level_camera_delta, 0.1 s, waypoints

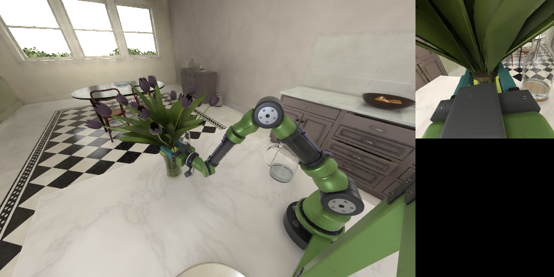R -181 385 520, -82 -10 56, 57 0 82, 55. Camera 1481, 0 55 83, 100 0 0

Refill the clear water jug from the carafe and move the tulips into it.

R500500500500500501492
